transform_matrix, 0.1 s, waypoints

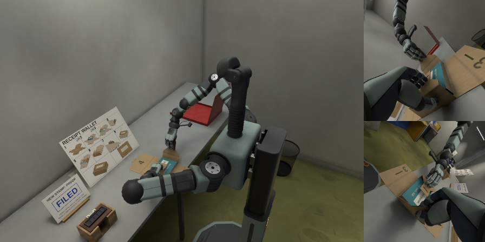R 451 -100 101, 2 -2 -100, -4 100 -2, 0, tips 13 30 104, 17 41 104, 3 42 104, -11 41 102. L 428 76 45, 15 -44 -89, -28 84 -46, 44, tips 13 -11 104, 18 -67 105, 3 -67 105, -10 -68 102. Base. Camera -199 867 1061, 43 -71 -56, -87 -50 -3
right matrix: -0.999 -0.037 0.025 0.451 -0.037 0.999 -0.023 -0.100 -0.024 -0.024 -0.999 0.101; gripper: 0.000; thumb: 0.013 0.030 0.104; index: 0.017 0.041 0.104; middle: 0.003 0.042 0.104; ring: -0.011 0.041 0.102
left matrix: -0.948 -0.284 0.147 0.428 -0.319 0.839 -0.440 0.076 0.002 -0.464 -0.886 0.045; gripper: 0.044; thumb: 0.013 -0.011 0.104; index: 0.018 -0.067 0.105; middle: 0.003 -0.067 0.105; ring: -0.010 -0.068 0.102
base: 0.000 0.000 0.000

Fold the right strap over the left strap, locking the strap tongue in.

right matrix: -0.999 -0.028 0.025 0.451 -0.032 0.986 -0.165 -0.102 -0.020 -0.165 -0.986 0.096; thumb: 0.014 0.043 0.100; index: 0.017 0.037 0.102; middle: 0.003 0.040 0.103; ring: -0.010 0.039 0.101
left matrix: -0.948 -0.284 0.146 0.428 -0.320 0.839 -0.440 0.077 0.003 -0.464 -0.886 0.045; index: 0.018 -0.068 0.105
